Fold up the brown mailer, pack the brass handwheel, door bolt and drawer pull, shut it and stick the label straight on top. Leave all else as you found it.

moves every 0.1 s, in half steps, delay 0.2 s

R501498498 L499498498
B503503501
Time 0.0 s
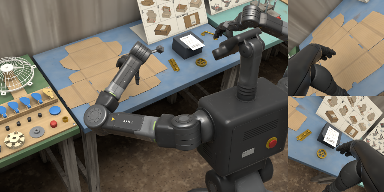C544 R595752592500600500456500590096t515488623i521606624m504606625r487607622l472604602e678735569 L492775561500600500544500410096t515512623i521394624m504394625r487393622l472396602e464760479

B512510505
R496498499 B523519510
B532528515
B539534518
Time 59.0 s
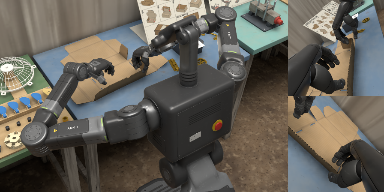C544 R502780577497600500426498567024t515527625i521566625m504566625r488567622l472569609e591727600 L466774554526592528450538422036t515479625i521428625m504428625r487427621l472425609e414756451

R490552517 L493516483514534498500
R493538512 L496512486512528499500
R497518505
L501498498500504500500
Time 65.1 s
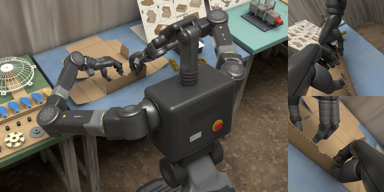C544 R497792583499600501430499571000t516542623i521554626m505553624r487550621l473550609e585732600 L475787570544589507426541446035t514478624i521428625m504428625r487427621l472425609e420766482

L459498515505496505500t502500500
L458498505510494508500
L457498493518492505500
R503516495t502524489i498485494m500495498r501497499 L458498483523492500500t501501500
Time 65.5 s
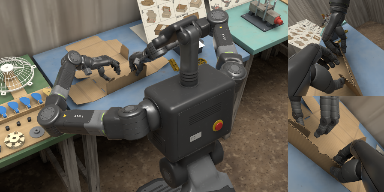C544 R497792583499600501430499571000t516542623i521554626m505552624r487550621l473550609e585732600 L470787572543590509426541446034t515477624i521428625m504428625r487427621l472425609e421766483

R503510495t501508497i499495498m500498499r500499500 L462496473522492498500t500501500
R503504497t500499500i501500500m500501500r500501500 L469490471520492499500t499501500
R501502498t500499500i501501500l500502500 L482458480514494498500e490488463
R503494497i501500500l500501500 L488428495e488468495
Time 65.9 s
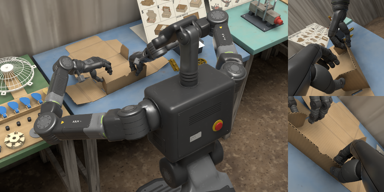C544 R497792583500600501430499571000t516541623i520554626m505553625r487550622l473550609e585732600 L461787570542588524429548448035t516478624i521428625m504428625r487427621l472425609e419768473

R507456494t500501500i500501500m500501500r500501500l500502500 L464434520497500505500
R508420492501498502500t500499500i500502500m500503500r500503500l500503500 L431460537491500511500
R501428496500486500500t500492500i500510499m500509500r500511500l499511500 L411484547489500513500
R490456503500472500500t499484500i500516499m500513501r500514500l500518500 L407502548490500515500
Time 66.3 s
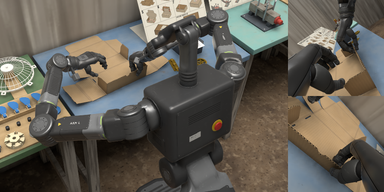C544 R498789582500600500430500571002t516538624i521556626m505554625r487551622l473552609e586730600 L455776570540586530430550449035t515478624i521428625m504428625r487427621l472425609e417764471

R486474508498464501500t499481500i500517499m500513500r501516500l500519500 L409524548488500516500
R486478508498462501500t500482500i500516500m499515500r501516500l499516501e518494499 L415542546488500516500
R484480509501464502500t500483500i500515500m499516500r500519500l500519500 L433566537490500515500
R482480511501464502500t500483500i500516500m499518501r500515501l501515499 L452576528492500515500
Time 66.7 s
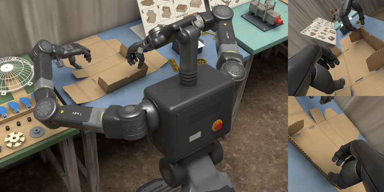C544 R496777582500600500419500558030t515524624i521571625m505567625r487566622l472570609e589726600 L435776580532592523426539445035t515478624i521428625m504428625r487427621l472425609e419757487

R480484512501464502500t500483500i500515500m500520500r500519500l501513497 L475556513493500512500
R478488512501464502500t500489500r500514500l500508497 L493522504
R478494512500464500500m500507500r500509499l500507497
R478500512500462500500
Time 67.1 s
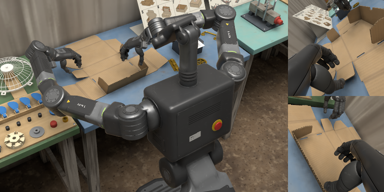C544 R492774585499600500406499535074t515502624i521592625m504590626r488589622l473591609e591726600 L424790586524596516423529443035t515478624i521428625m504428625r487427621l472425609e425756499

R478508512501464502500
R481512514501464502500
R484516511500464500500
R486520510500464500500e480524501
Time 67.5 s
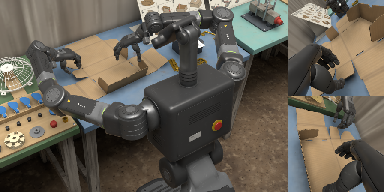C544 R487774588499600500400499509085t515497624i521596625m504597626r488598622l473597606e589729600 L424790586522596516422527443035t515478624i521428625m504428625r487427621l472425609e425756499

R489522507501464502500e482526501
R493524506501464502500e482530501
R495526504501462502500e477532500
R497526503501464502500
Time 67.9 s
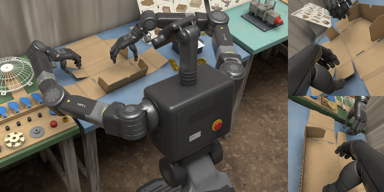C544 R484778590499600499402499482085t515497624i521596625m504597626r488598622l473597606e585734601 L424790586522596516422527443035t515478624i521428625m504428625r487427621l472425609e425756499

R498526501500464500500
R500526500500466500500
R500516500500478500500
hold
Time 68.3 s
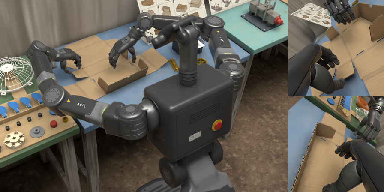C544 R482785591498600499411498454085t515497624i521596625m504597626r488598622l473597606e580742600 L424790586522596516422527443035t515478624i521428625m504428625r487427621l472425609e425756499

hold
hold
hold
hold
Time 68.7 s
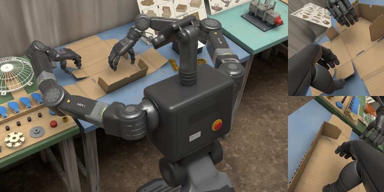C544 R482786591499600499415498448085t515497624i521596625m504597626r488598622l473597606e579743600 L424790586522596516422527443035t515478624i521428625m504428625r487427621l472425609e425756499

R504500501 L503498497
hold
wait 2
R501526502
R501552504500498500500 L504502499
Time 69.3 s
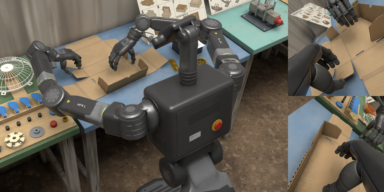C544 R483786591499600499414498448085t515497624i521596625m504597626r488598622l473597606e579743600 L424790586522596516422527443035t515478624i521428625m504428625r487427621l472425609e425756498

R502568506e495532497 L503526503503498497500e503510503
R499562504 L504548505505498495500e508520508
R501554502 L505550505503498495500
R502540499 L513532509
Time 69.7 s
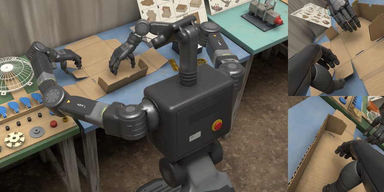C544 R482797593499600499415498448085t515497624i521596625m504597626r488598622l473597606e579749600 L424794587523596517423529443035t515478624i521428625m504428625r487427621l472425609e425758498

R504524499 L520512513
L526500518
Rt500503501 L521486517499500502500
L516472514497500505500
